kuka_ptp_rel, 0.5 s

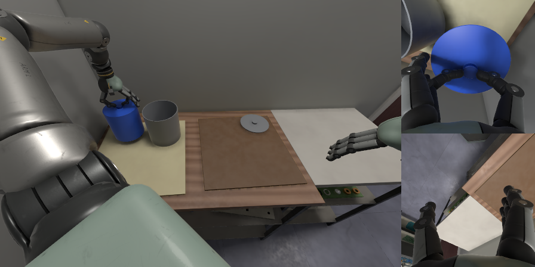R joints 135 20 -124 94 -71 41 69, 544 -126 302, 0 0 -100, 0 100 0, 126, tips 0 -75 145, 23 74 147, 0 74 147, -23 74 147. L joints -6 118 -23 73 -70 34 46, 338 746 200, 0 0 -100, -88 48 0, 22, tips 0 24 132, 23 -78 145, 0 -15 133, -23 -86 142. Torso joints 721. Base. Head 40 45. Camera 117 57 629, 54 45 -71, 64 -77 0

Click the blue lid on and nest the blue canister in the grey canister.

R: PTP_REL {A1 0.10, A2 -0.03, A3 -0.01, A4 -0.08, A5 -0.07, A6 0.12, A7 -0.09}
L: PTP_REL {A1 -0.06, A2 0.19, A3 0.19, A4 0.36, A5 0.05, A6 0.02, A7 0.41}
L: GRIP(6.9)
SET_torso({t1 -1.0})
